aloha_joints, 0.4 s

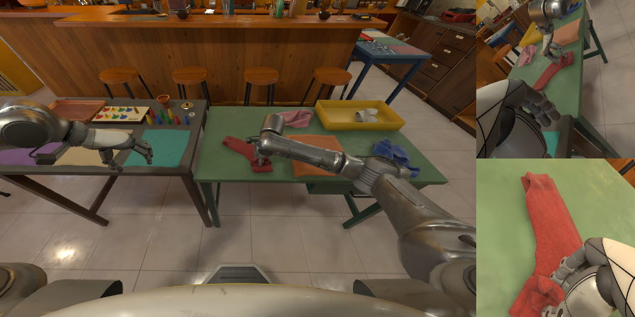R joints 50 37 -60 107 46 -88 64, 600 -102 830, -34 -5 -94, 93 12 -34, 16, tips 16 35 134, 25 67 135, 6 67 135, -11 67 132. L joints 47 106 -55 138 107 -37 -20, 451 342 1003, 0 0 -100, -50 87 0, 71, tips 12 -8 134, 25 -94 136, 6 -95 135, -12 -95 131. Torso joints 720. Base. Head 0 50. Camera 132 2 1414, 64 0 -77, 0 -100 0
[0.824, 1.845, -0.958, 2.409, 1.874, -0.648, -0.352, 0.68, 0.012, -0.008, 0.134, 0.025, -0.094, 0.136, 0.006, -0.095, 0.135, -0.012, -0.095, 0.131, 0.868, 0.653, -1.049, 1.874, 0.804, -1.531, 1.119, 0.15, 0.016, 0.035, 0.134, 0.025, 0.067, 0.135, 0.006, 0.067, 0.135, -0.011, 0.067, 0.132, 0.720, 0.000, 0.000, 0.000, -0.002, 0.871]

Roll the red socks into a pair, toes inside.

[0.824, 1.845, -0.958, 2.409, 1.873, -0.649, -0.352, 0.68, 0.011, -0.008, 0.134, 0.025, -0.095, 0.135, 0.006, -0.094, 0.135, -0.012, -0.095, 0.131, 0.789, 0.681, -1.084, 1.971, 0.523, -1.441, 1.194, 0.23, 0.016, 0.031, 0.134, 0.025, 0.070, 0.135, 0.006, 0.070, 0.135, -0.011, 0.071, 0.132, 0.720, 0.000, 0.000, 0.000, -0.001, 0.871]
